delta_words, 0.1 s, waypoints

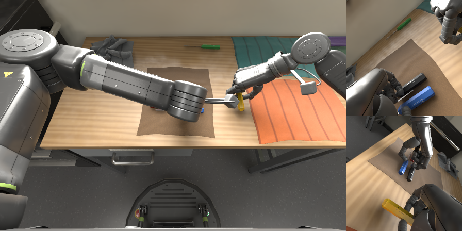R 226 444 310, 1 100 0, -100 1 6, 6, tips 18 32 107, 18 60 108, 7 45 63, -10 43 56, -22 42 51. L 44 452 276, 0 100 0, -2 0 -100, 12, tips 18 -28 107, 17 -66 107, 6 -43 73, -10 -40 63, -22 -40 58. Base. Head 0 52. Camera 1246, 0 88 48, 100 0 0

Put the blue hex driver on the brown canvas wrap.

R down 1 tipleft 1 close 6t500506497i501492497m500500500r500500500l501499501 L ccw 1 open 4t499503500i499497501m500500500r500500502l500500501 B500500500 E499500
